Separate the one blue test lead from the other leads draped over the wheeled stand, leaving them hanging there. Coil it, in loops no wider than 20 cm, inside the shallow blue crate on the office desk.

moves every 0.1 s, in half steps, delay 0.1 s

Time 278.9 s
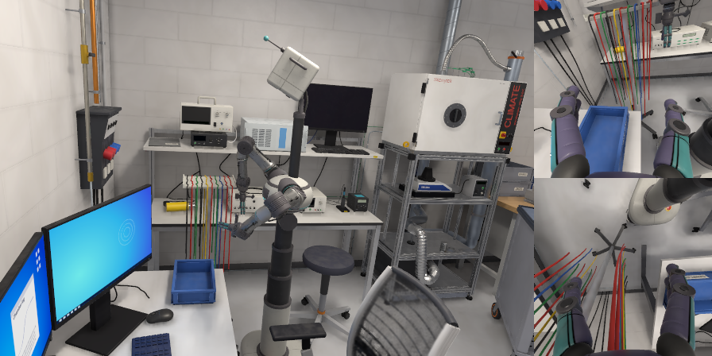C515 R476683746500600500520500402083t500450596i508549597m492549597e478587733 L468668647462526589592525532083t500550596i508451597m492451597e519618589

hold
R500500498t500504500i500496500m500496500 L502494498502498498500t500496500i500504500m500504500
R500502494t500507500i500493500m500493500 L502484494506496492500t500495500i500505500m500505500
R500506488t500510500i500490500m500490500 L502464484512490484500t500495500i500505500m500505500
R500510482t500511500i500490500m500490500 L504442476518484474500t500496500i500504500m500504500
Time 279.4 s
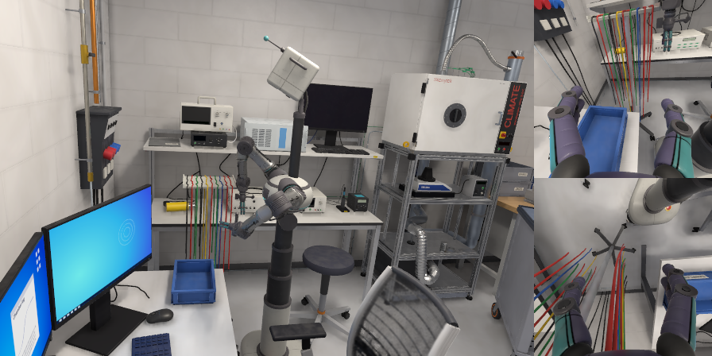C515 R476684744500600500520500402074t500457596i508542597m492542597e477587731 L469664645460525588592517536079t500545596i508456597m492456597e521615589

R502512474t500509500i500489500m500489500 L506422466526478464500t500496500i500504500m500504500
R502516468t500507500i500489500m500489500 L506404458532472454500t500498500i500501500m500501500
R500516468t500505500i500489500m500489500 L508404460534472454500t500484502i500513502m500513502e556434516
R500514472t500505500i500489500m500489500 L506416466530476462500t500500499i500501500m500501500
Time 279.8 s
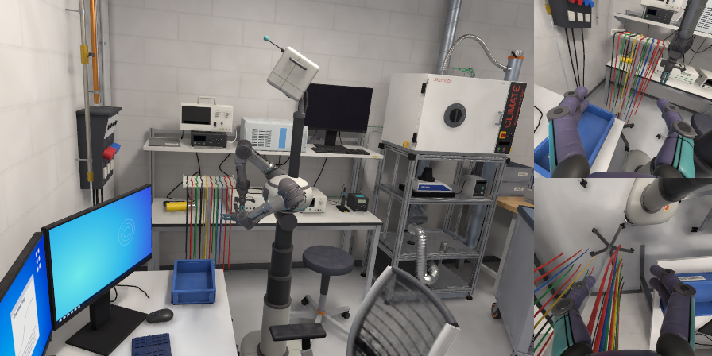C515 R476687739500600500520500402054t500466596i508531597m492531597e475590724 L470648638452520585584484551072t500542596i508459597m492459597e531607589

R500512476t500506500i500489500m500489500 L504426470526480466500t500490501i500508501m500508501e528432534
R500512476t500507500i500495500m500495500 L506428470528482466500t500477497i500519499m500519499e496402568
R500514472t500508500i500495500m500495500 L506418464532480464500t500504499i500496499m500496499e470382608
R498516470t500508499 L504404460538476462500e462398624
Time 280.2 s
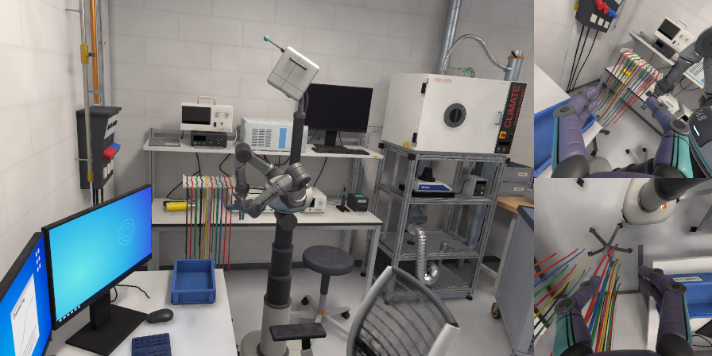C515 R476690733500600500520500402038t500472597i508521597m492521597e475594717 L471631630444516581567451556041t500525597i508472598m492472598e536589598

R500518468t500504499 L506396458544474458500t500517499e468428618
R502518464t500505500e500514480 L508390456546474456500e476454600
R502516466t500506499i500495499m500495499e500510488 L506400460544478462500e484474576
R500512472t500500501i500499499m500499499e500508490 L506418468538482468500e490486550
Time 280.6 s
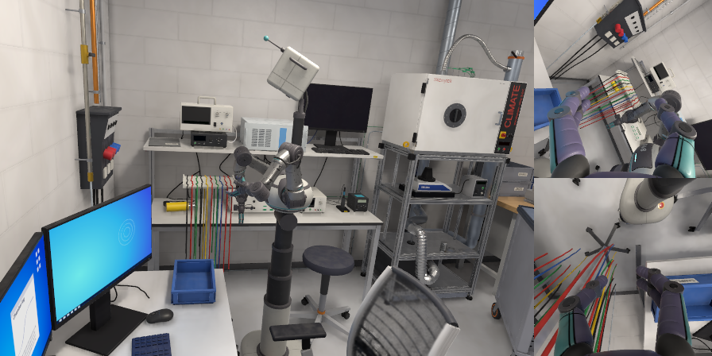C515 R476694725500600500520500402028t500479596i508519597m492519597e475597711 L472608620432511573535418545069t500540596i508460597m492460597e530572623

R498508480t500501500e500506492 L504442476528488476500e494492530
R500506488i500502500m500502500e498504496 L502462486518492484500e498496516
R500504494e498502500 L502480492e500498508
L502494498502498498500
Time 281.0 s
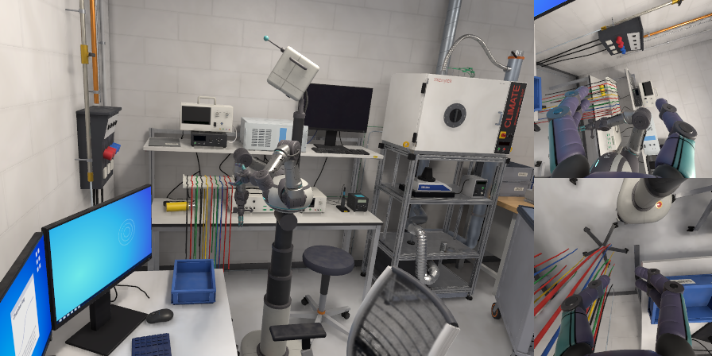C515 R476696721500600500520500402026t500481596i508518597m492518597e475599709 L473596616428509568518407531070t500541596i508460597m492460597e528570631

hold
hold
hold
R502504500 L500504500
R502510500e500510500 L500510500e500512498
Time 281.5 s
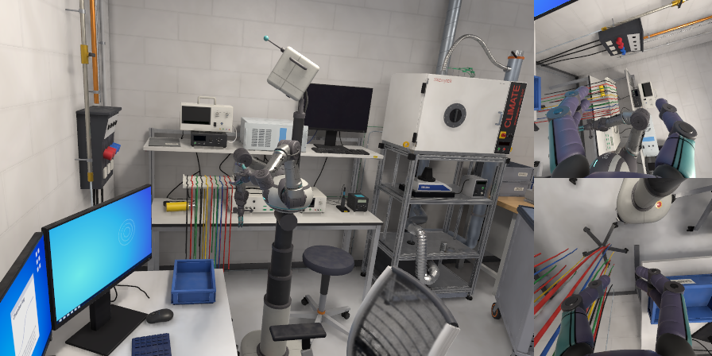C515 R476696721500600500520500402026t500481596i508518597m492518597e475599709 L473596616427509568518407531070t500541596i508460597m492460597e528570632

R500516500e502516504 L500518500e500520500
R500522500e502522502 L500522500e500526500
R500528500e502528500 L500528502e500530500
R500534500e500534500 L500536500e500536500
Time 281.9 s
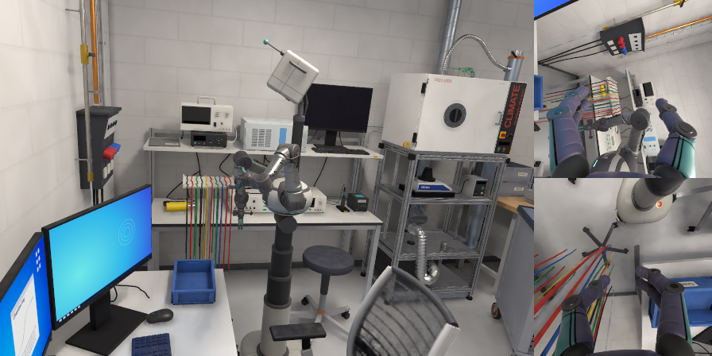C515 R476701721500600500520500402026t500481596i508518597m492518597e475603709 L473601616427509568518407531070t500541596i508460597m492460597e528574631

R500540500e500540500 L500540500e500540498
R500546500e498548498 L502546500e500542498
R500552500e496554494 L502550500e498542496
R500548500e498550496 L500548500e498542498
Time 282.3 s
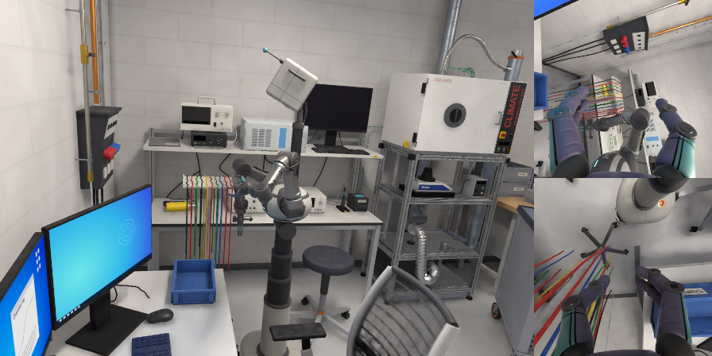C515 R476710721500600500520500402026t500481596i508518597m492518597e475612709 L473611616427509568518407531070t500541596i508460597m492460597e528582631

R500542500e500544498 L500544502e500542500
R500538502e500540500 L500540502e500542500
R502538502e500540500 L500538500e500540500
R500540500e500540500 L500538500e500540500
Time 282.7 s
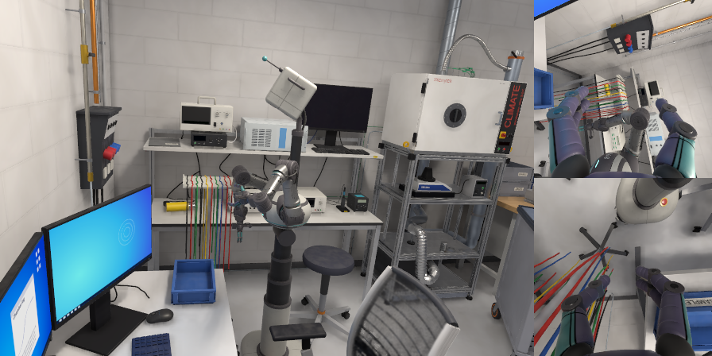C515 R476720721500600500520500402026t500481596i508518597m492518597e475622708 L473620616427509568518407531070t500541596i508460597m492460597e528591631

R500542500e500542500 L502540500e500540500
R500538500e500538502 L502538500e500540500
R500536500e502536502 L500536500e500540500
R500540500e500540500 L500538500e500540500
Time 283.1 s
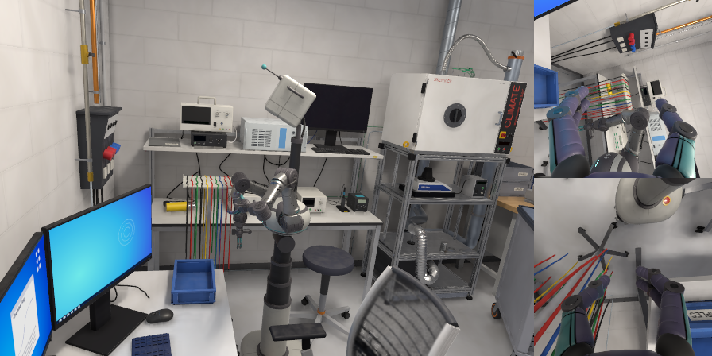C515 R476729721500600500520500402026t500481596i508518597m492518597e475631708 L473629616427509568518407531070t500541596i508460597m492460597e528600631

R502540500e500540500 L500540500e500540500
R502540500e500542498 L500542500e500540498
R500540500e500540498 L500540502e500540500
R500540500e500540500 L500538502e500540500
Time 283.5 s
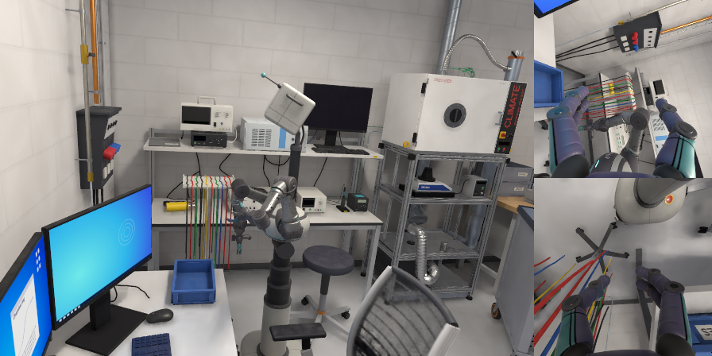C515 R476738721500600500520500402026t500481596i508518597m492518597e475640708 L473638616427509568518407531070t500541596i508460597m492460597e528609631

R500538500e500538502 L500538500e500540500
R500538500e500538502 L502538500e500540500
R500538500e500538500 L502538500e500540500
R500538500e500538500 L500538500e500540500
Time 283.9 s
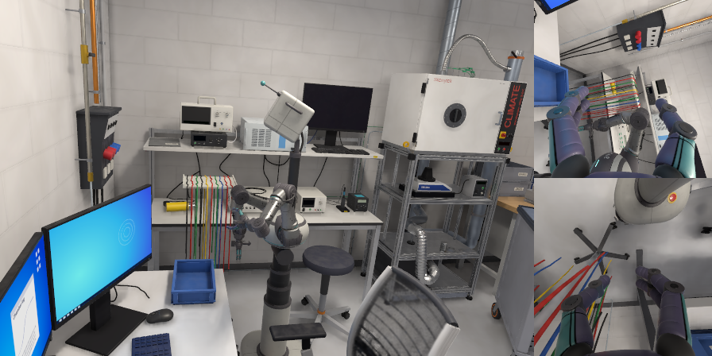C515 R476748721500600500520500402026t500481596i508518597m492518597e475651708 L473648616427509568518407531070t500541596i508460597m492460597e528620631

R500538500e500538500 L500538500e500540500
R500540500e500542500 L500542500e498540500
R500540500e500542500 L500540500e500540500
R500538500e500540500 L500538500e500540500
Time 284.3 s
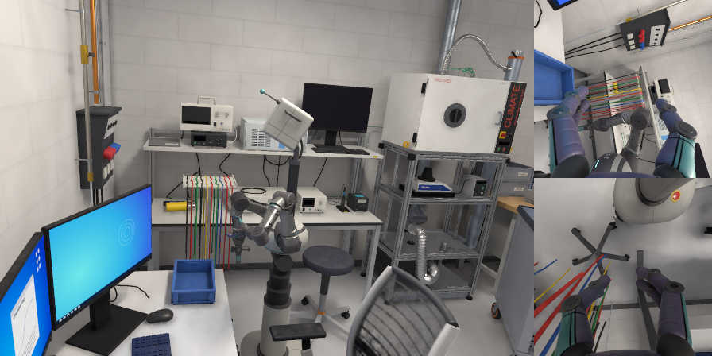C515 R476757721500600500520500402026t500481596i508518597m492518597e475660708 L473657616427509568518407531070t500541596i508460597m492460597e528629631

R500536500e500538500 L502536500e500540500
R502540502e500540500 L500540500e500540500
R502542502e500544500 L500542500e500542500
R500542500e500542500 L500542500e500542500
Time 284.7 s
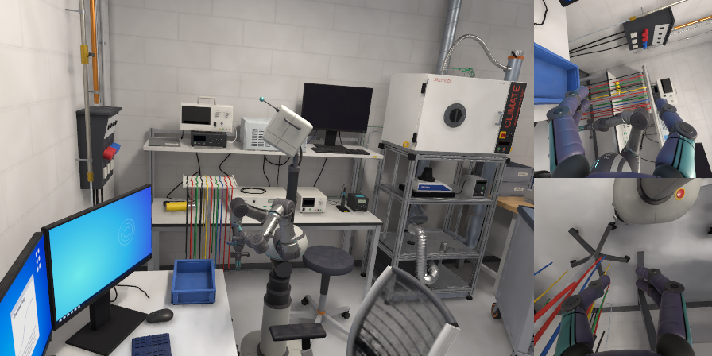C515 R476765721500600500520500402026t500481596i508518597m492518597e475666708 L473665616427509568518407531070t500541596i508460597m492460597e528636631

R500540500e500540500 L500540502e500540500
R500540500e500540500 L500540502e500540500
R500540500e500540500 L502538500e500540500
R500538500e500538502 L502536500e500540500
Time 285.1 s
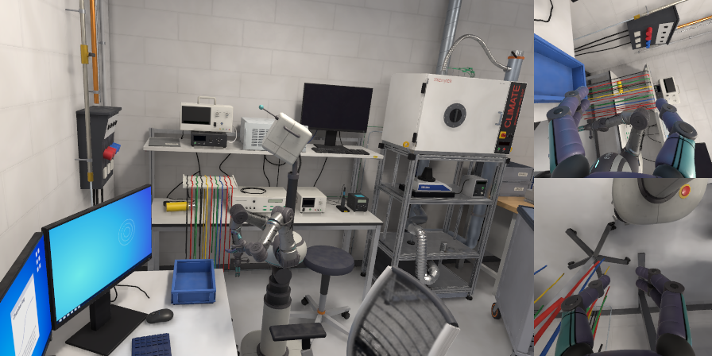C515 R476775721500600500520500402026t500481596i508518597m492518597e475678708 L473675616427509568518407531070t500541596i508460597m492460597e528647631

R500538500e500538500 L500538500e500540500
R500538500e500538500 L500538500e500540498
R500540500e500540500 L500540500e500540498
R500538500e500540500 L500540500e500540500
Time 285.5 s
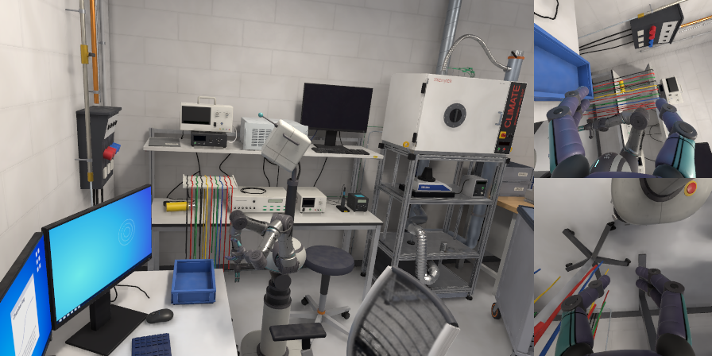C515 R476784721500600500520500402026t500481596i508518597m492518597e475686709 L473684616427509568518407531070t500541596i508460597m492460597e528656631

R500538500e502538500 L500538500e500540500
R500538500e502538502 L500536500e500540500
R502534500e502534504 L500534500e500540502
R502528500e504528506 L500530500e502538504
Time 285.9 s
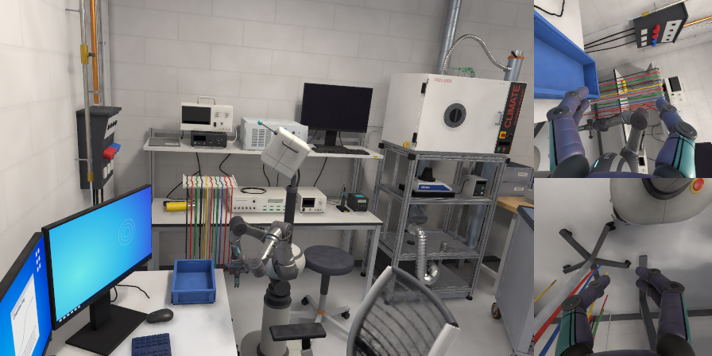C515 R476791721500600500520500402026t500481596i508518597m492518597e475693709 L473691616427509568518407531070t500541596i508460597m492460597e528663631

R500522500e502522504 L502522500e502530502
R500516500e500516502 L502514500e500518500
R500510500e500510500 L500510500e500508500
hold
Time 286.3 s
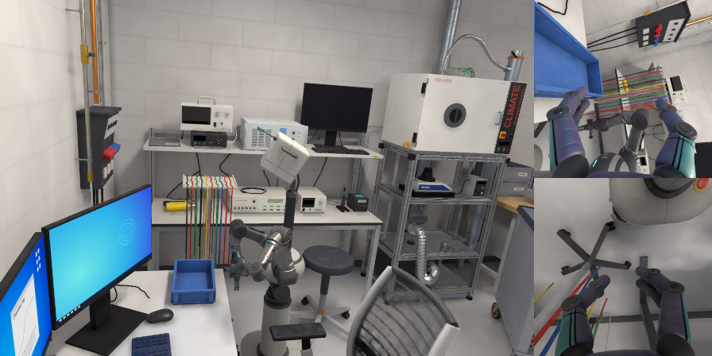C515 R476795721500600500520500402026t500481596i508518597m492518597e475698710 L473695616427509568518407531070t500541596i508460597m492460597e528669632

hold
R502504500500506502500
R504508498500514504500
R508514494498528510500e498518484
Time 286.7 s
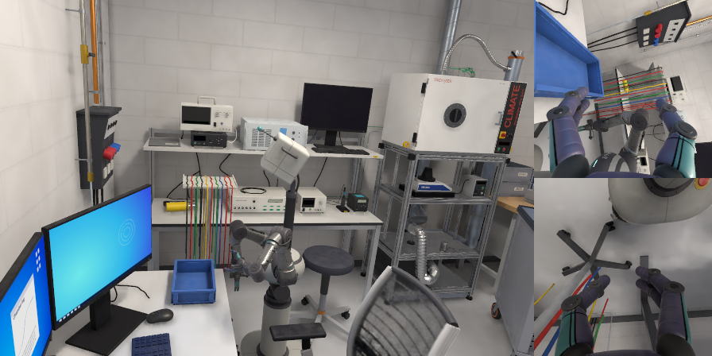C515 R477796721499600500517500401026t500481596i508518597m492518597e475699709 L473696616427509568518407531070t500541596i508460597m492460597e528670631

R512520492496540514500e496526482
R516526490496554518500e492536482
R518530488496564522500e484546492
R516532488492570524500e470552516
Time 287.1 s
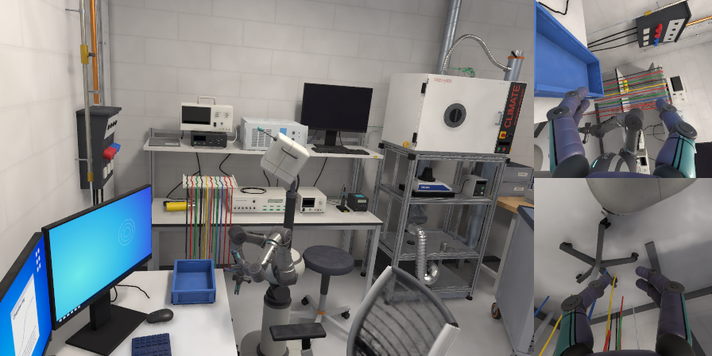C515 R479801719487599500483497402026t500481596i508518597m492518597e475704705 L473696616427509568518407531070t500541596i508460597m492460597e528670631

R514532488488572524500e462560538
R510528488482570524500e466564540
R504526488476568526500e474568532
R500524486470566526500e480572534
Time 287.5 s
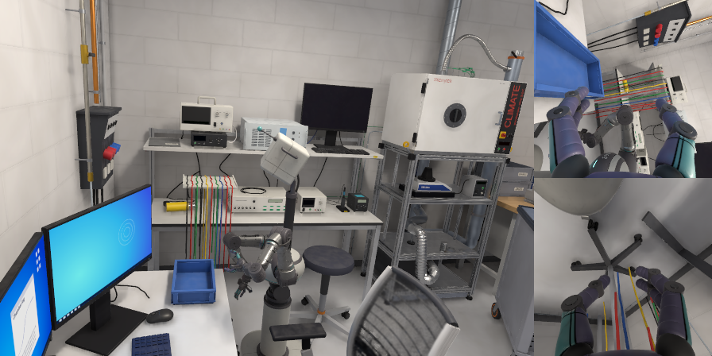C515 R481808716467594500433476430026t500481596i508518597m492518597e466721712 L473696616427509568518407531070t500541596i508460597m492460597e528670631

R498524484466564526500e486572532
R496522484464564528500e496572520
R494522484462562528500
R494522482462562528500
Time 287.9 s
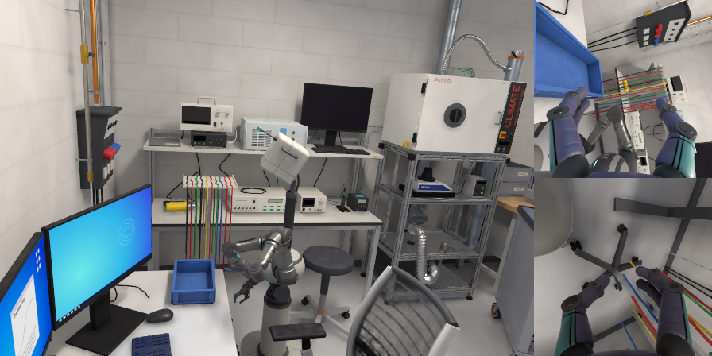C515 R480813712447585497417448479026t500481596i508518597m492518597e465737718 L473696616427509568518407531070t500541596i508460597m492460597e528670631

R494522482462562528500
R496522484462562528500
R496522484462562526500
R494522486462562526500
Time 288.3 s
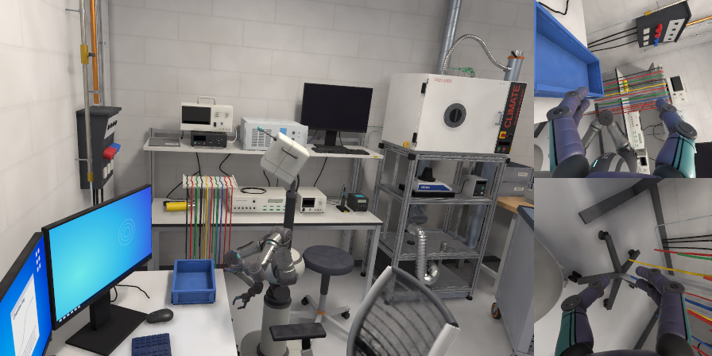C515 R479818709431572503433434534026t500481596i508518597m492518597e468752722 L473696616427509568518407531070t500541596i508460597m492460597e528670631

R492524492462560528500
R488528508458554528500
R484532526452550530500
R480536546448546532500
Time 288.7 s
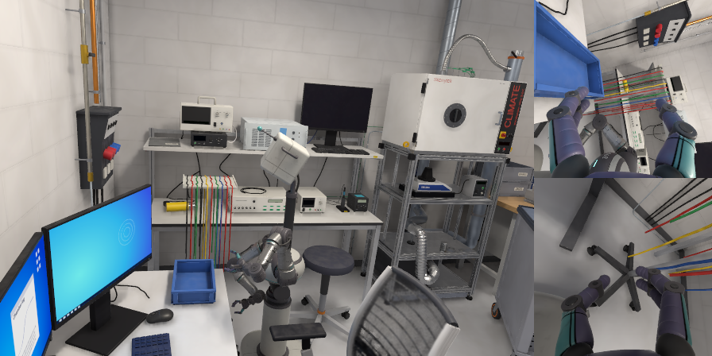C515 R476824711420559514471442576026t500481596i508518597m492518597e474763727 L473696616427509568518407531070t500541596i508460597m492460597e528670631

R478540562446540534500
R476542570444536536500
R476540572446534536500e538534558
R478534564454528530500e536528548
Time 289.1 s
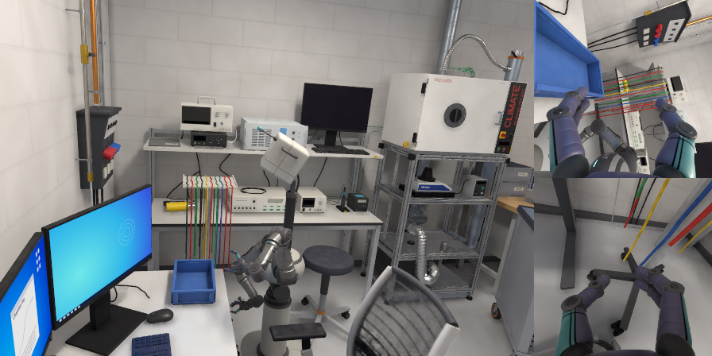C515 R471832723412545517504472596026t500481596i508518597m492518597e479769736 L473696616427509568518407531070t500541596i508460597m492460597e528670631

R482528552464522524500
R488520534474516516500
R494512520484510510500
R496504510
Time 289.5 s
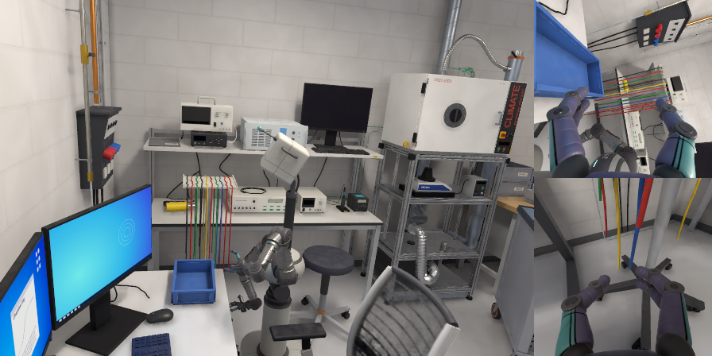C515 R468837734408534521522499597026t500481596i508518597m492518597e486775744 L473696616427509568518407531070t500541596i508460597m492460597e528669631

hold
hold
hold
Re506502510
R502500498e516506526
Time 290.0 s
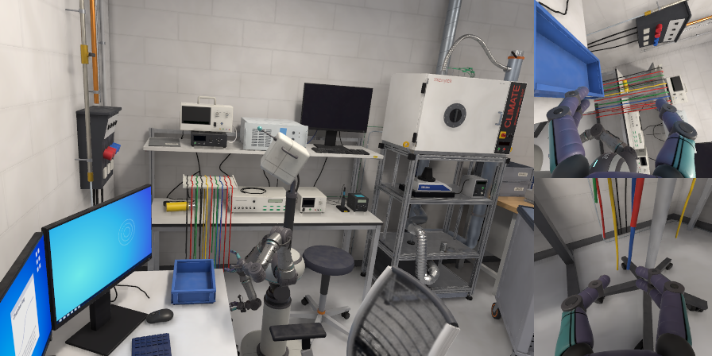C515 R467837734408534521523500597026t500481596i508518597m492518597e486775744 L473696616427509568518407531070t500541596i508460597m492460597e528669631

Re526508536
R500500500e530508538
Re532508536
Re536508532
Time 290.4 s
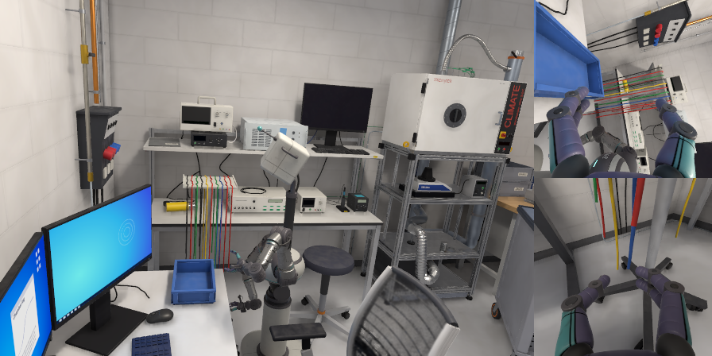C515 R468837734409534522523500597026t500481596i508518597m492518597e493777753 L473696616427509568518407531070t500541596i508460597m492460597e528670631

Re538508528
Re540508526
Re542508522
R500498500e542508518
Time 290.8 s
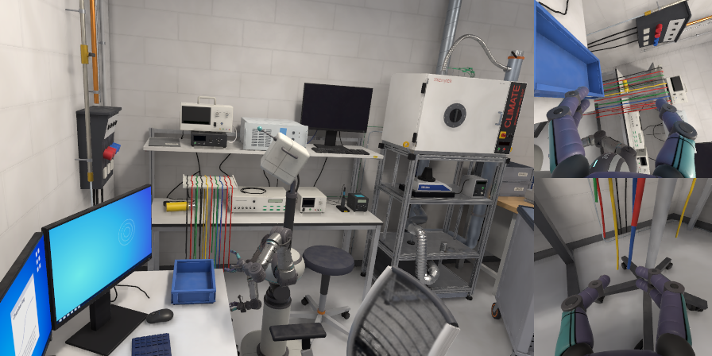C515 R468837734409534522523499597026t500481596i508518597m492518597e502779758 L473696616427509568518407531070t500541596i508460597m492460597e528670631

Re544508514
Re544508510
R500500500e546508504
Re542506500
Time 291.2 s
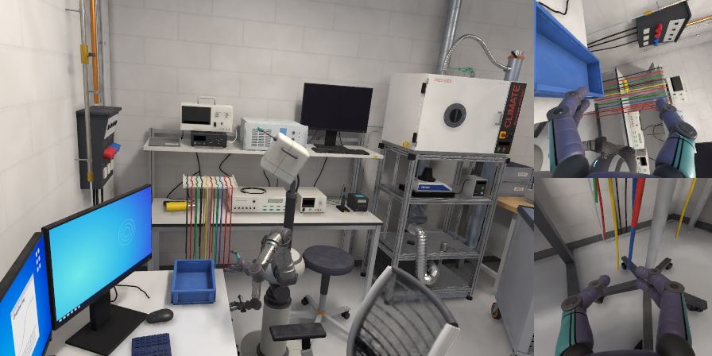C515 R468837734409534522523499597026t500481596i508518597m492518597e509780761 L473696616427509568518407531070t500541596i508460597m492460597e528670631

hold
hold
hold
R496500502t500502500i500499500m500499500
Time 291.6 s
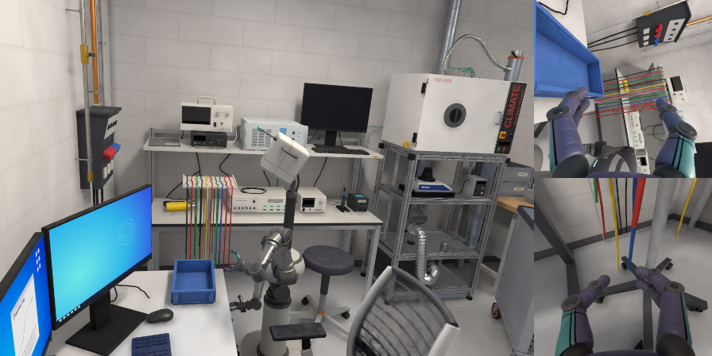C515 R468837734409534521523500597026t500481596i508518597m492518597e514781761 L473696616427509568518407531070t500541596i508460597m492460597e528669631

R488502506t500508498i500494499m500494499
R478504510t500503500i500498500m500498500
R470506514t500499500i500500501m500500501
R462508520i500502501m500502501
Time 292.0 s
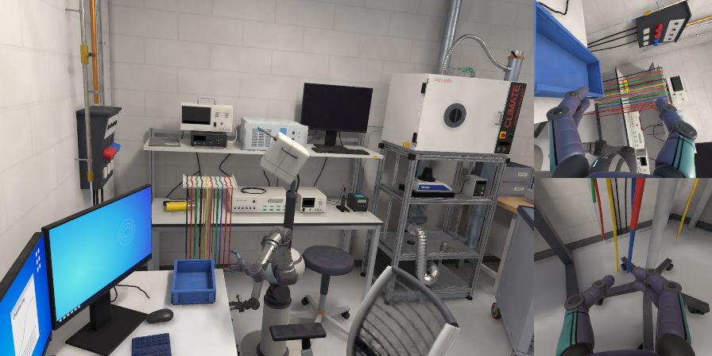C515 R463838736408534522523500597020t500485596i508516597m492516597e512780760 L473696616427509568518407531070t500541596i508460597m492460597e528669631

R458510520
R456512518
R456512516
R460512512
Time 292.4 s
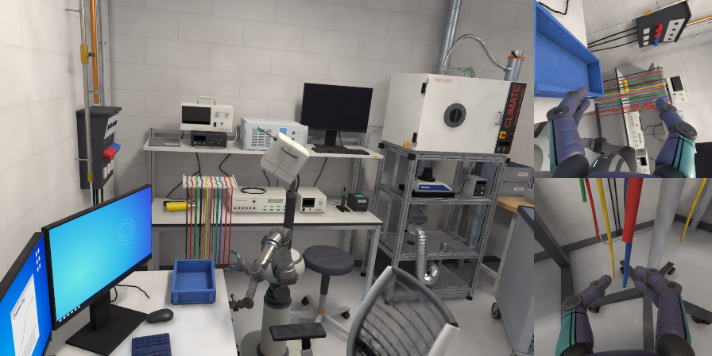C515 R453841740408534522523500597023t500482596i508517597m492517597e507780759 L473696616427509568518407531070t500541596i508460597m492460597e528669631

R466512510
R476510506
R486506502
R494502502
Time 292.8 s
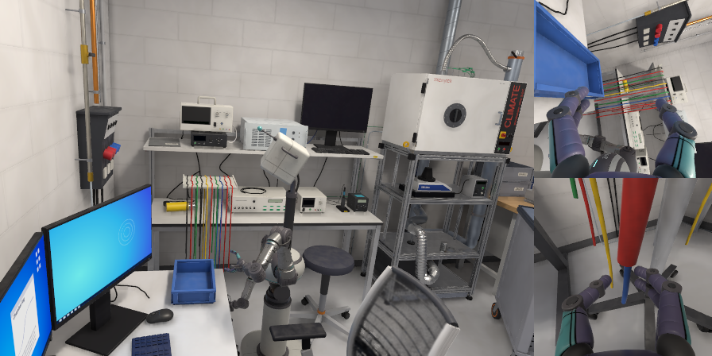C515 R448843742408534521523500597023t500482596i508517597m492517597e504781755 L473696616427509568518407531070t500541596i508460597m492460597e528669631

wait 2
Rt500501500i500497499m500497499
Rt500504500i500494499m500494499
Ri500494500m500494500
Rt500504500
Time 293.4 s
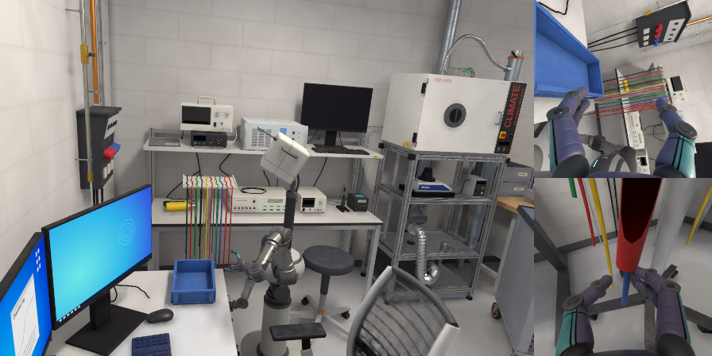C515 R448843742408534521523500597018t500484596i508514596m492514596e504781755 L473696616427509568518407531070t500541596i508460597m492460597e528669631

Rt500504500i500496500m500496500
Rt500504500i500495500m500495500
Rt500504500i500495500m500495500
Rt500504500i500495500m500495500
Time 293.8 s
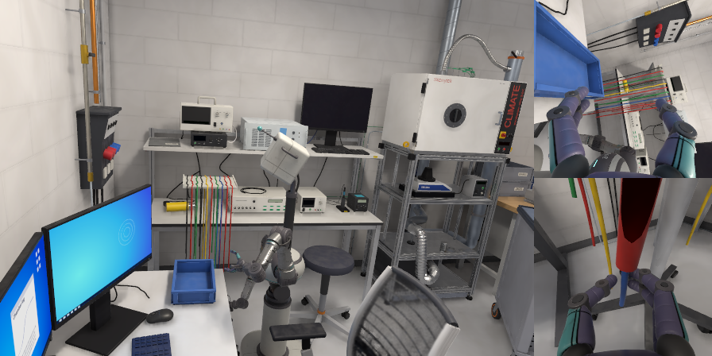C515 R448843742408534521523500597009t500489596i508509597m492509597e504781755 L473696616427509568518407531070t500541596i508460597m492460597e528669631

Rt500504500i500495500m500495500
Rt500504500i500494500m500494500
Rt500505500i500494500m500494500
Ri500493499m500493499
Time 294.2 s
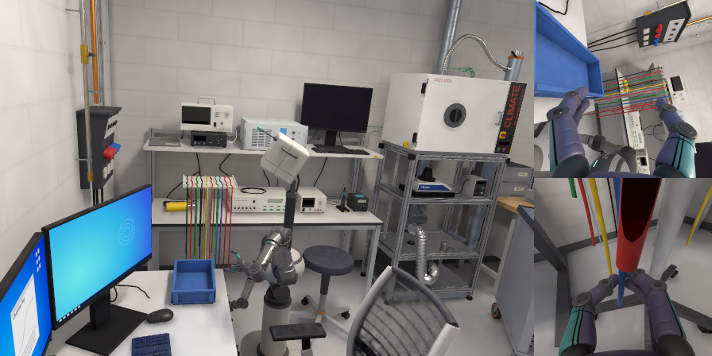C515 R448843742408534521523500597003t500491597i508504598m492505598e504781755 L473696616427509568518407531070t500541596i508460597m492460597e528669631

Rt500509496i500492496m500491496
Rt500525483i500479487m500478486
Rt500534468i500470476m500469475
Rt500535462i500469472m500467471
Rt500535463i500470473
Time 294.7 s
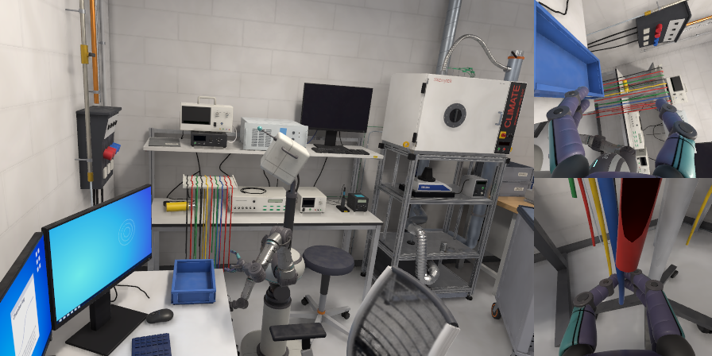C515 R448843742408534521523500597000t500492596i508501597m492505598e504781755 L473696616427509568518407531070t500541596i508460597m492460597e528669631

Rt500534464i500471474
Rt500532467i500475478m500469475
hold
hold
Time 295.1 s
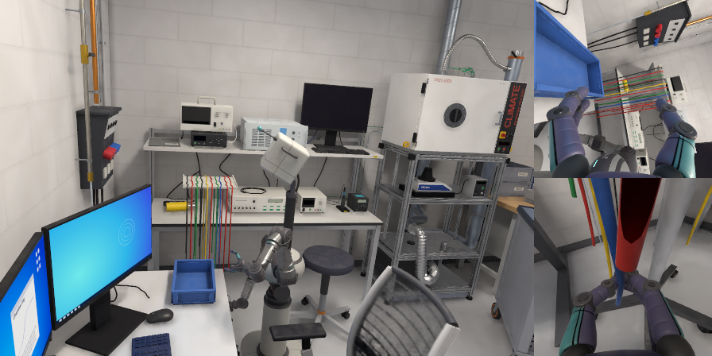C515 R448843742408534521523500597000t500494595i508497594m492503596e504781755 L473696616427509568518407531070t500541596i508460597m492460597e528669631

Rt500529470i500476480
Rt500528472
hold
hold
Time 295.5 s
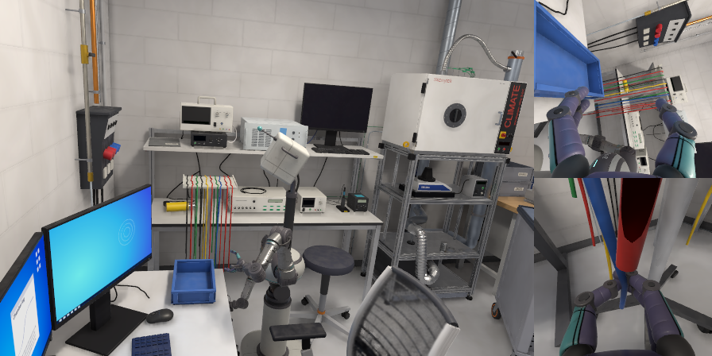C515 R448843742408534521523500597000t500498592i508496593m492501596e504781755 L473696616427509568518407531070t500541596i508460597m492460597e528669631

hold
hold
hold
hold
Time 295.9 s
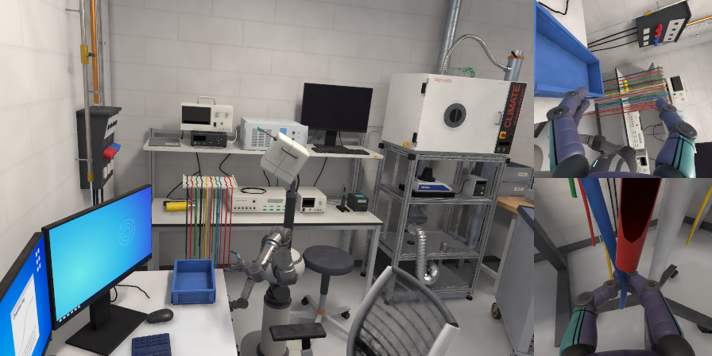C515 R448843742408534521523500597000t500498592i508496593m492501596e504781755 L473696616427509568518407531070t500541596i508460597m492460597e528669631

hold
hold
R504494494498496500500e508500510
R508486488494490500500e512496522
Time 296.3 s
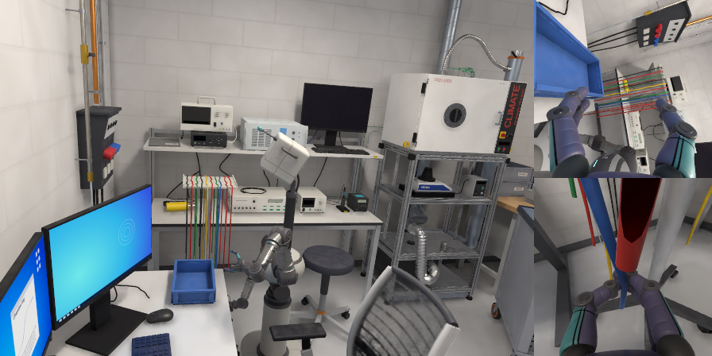C515 R448843741408534520521500598000t500498592i508496593m492501596e505781756 L473696616427509568518407531070t500541596i508460597m492460597e528670631

R518474478492482498500
R526462466488474498500
R536452452482466496500
R542442442480458494500
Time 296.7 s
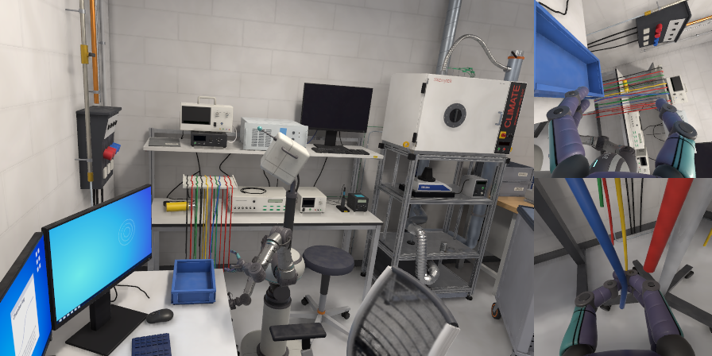C515 R453835733407537499503509600000t500498592i508495593m492501596e507776766 L473696616427509568518407531070t500541596i508460597m492460597e528670631

R544438438478456494500
R542436434476458492500
R540436428476460490500
R536438426478462488500i500478481e496478522
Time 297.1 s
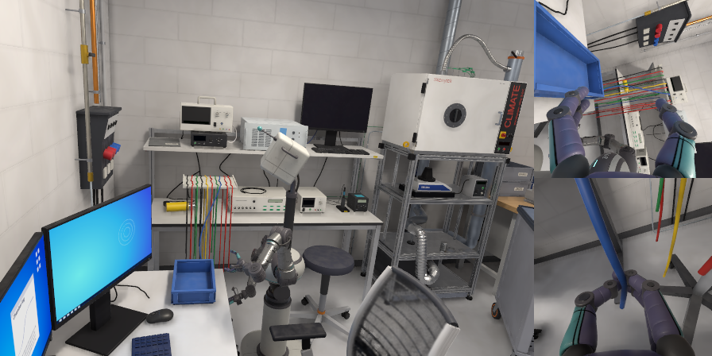C515 R462823720414540468476525594000t500498592i508495593m492500596e506769774 L473696616427509568518407531070t500541596i508460597m492460597e528670631

R532440424478466486500
R532440424476468484500
R530442424476468484500
R528446428478470484500
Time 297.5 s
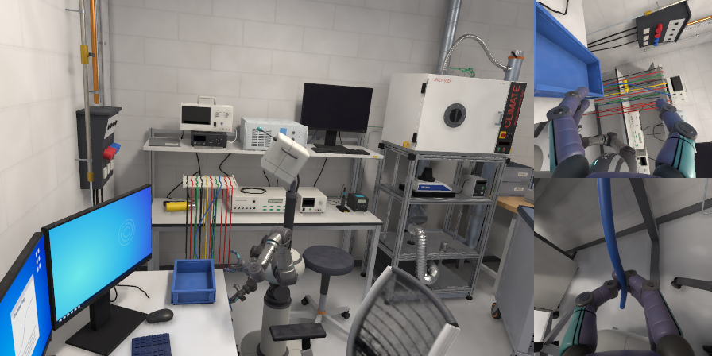C515 R470810703431541440458544579000t500498592i508495593m492500596e504765777 L473696616427509568518407531070t500541596i508460597m492460597e528670631

R524454436482474486500
R520462450486480490500
R514474466490486492500
R508484480494492496500
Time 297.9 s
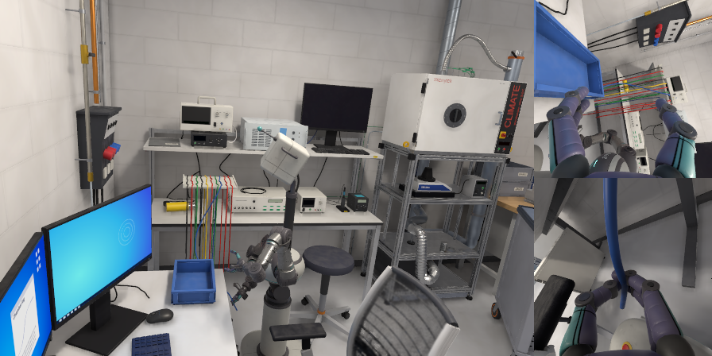C515 R475800690448538424449559563000t500498592i508495592m492500596e498765775 L473696616427509568518407531070t500541596i508460597m492460597e528670631

R502494490498496498500
R500498498
hold
hold
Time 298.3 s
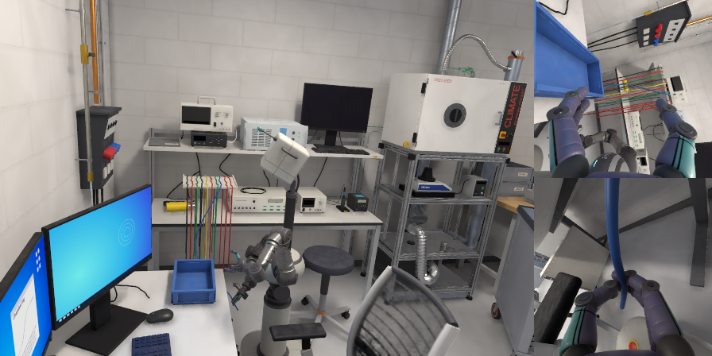C515 R476799688450538422449560562000t500498592i508495592m492500596e497765774 L473696616427509568518407531070t500541596i508460597m492460597e528670631

hold
hold
hold
hold
